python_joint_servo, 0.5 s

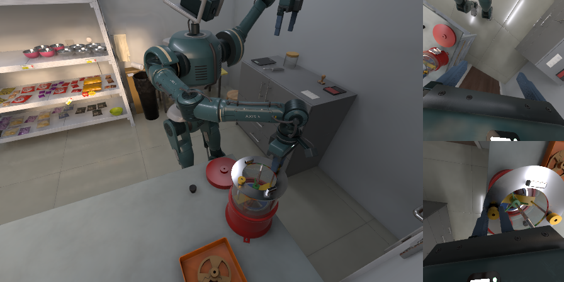R joints 89 18 -78 48 81 -97 -149, 621 -178 281, 1 0 -100, -3 -100 0, 24. L joints -9 134 48 99 -38 108 -139, 317 269 578, 0 0 -100, 0 100 0, 110. Torso joints 481. Base. Camera 763 -653 775, -52 54 -66, 72 70 1
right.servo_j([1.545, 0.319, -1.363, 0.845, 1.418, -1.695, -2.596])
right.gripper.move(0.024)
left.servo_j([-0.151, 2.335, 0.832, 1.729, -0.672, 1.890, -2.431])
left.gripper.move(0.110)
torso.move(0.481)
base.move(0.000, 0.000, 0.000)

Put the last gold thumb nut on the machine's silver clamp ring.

right.servo_j([1.541, 0.315, -1.361, 0.839, 1.413, -1.700, -2.537])
right.gripper.move(0.001)
left.servo_j([-0.150, 2.335, 0.833, 1.730, -0.671, 1.890, -2.430])
